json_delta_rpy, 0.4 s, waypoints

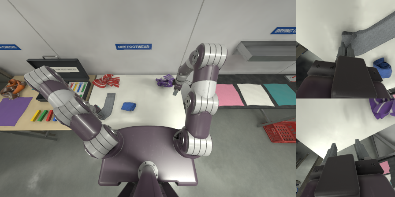R 470 -226 1013, 1 0 -100, 94 -35 1, 60. L 310 412 896, 15 -1 -99, 71 -69 11, 9. Base. Head 0 60. Camera 10 1 1688, 50 0 -87, 0 -100 0

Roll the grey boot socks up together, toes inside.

{"right": {"position": {"x": 0.1, "y": -0.3, "z": -0.1}, "rotation": {"roll": 0.1, "pitch": 0.0, "yaw": 0.0}}, "left": {"position": {"x": 3.4, "y": -3.6, "z": 8.3}, "rotation": {"roll": 7.2, "pitch": 7.0, "yaw": 5.4}, "grip": 0.04}}
